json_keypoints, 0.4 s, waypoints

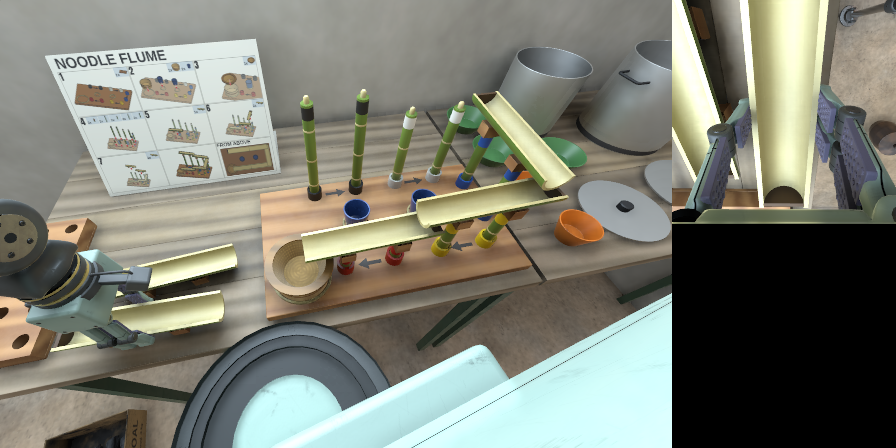R 466 217 66, 0 0 -100, -98 18 0, 52. Base. Head -22 54. Camera 224 -27 509, 55 -22 -81, -38 -93 0
{"arm": {"points": [465.2, 217.1, 186.1, 501.0, 210.6, 66.2, 430.5, 223.8, 65.9]}, "base": [0.0, 0.0, 0.000], "head": [-0.385, 0.942]}

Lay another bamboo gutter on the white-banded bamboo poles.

{"arm": {"points": [485.3, 84.7, 283.6, 516.5, 79.0, 163.7, 454.8, 90.6, 163.6]}}
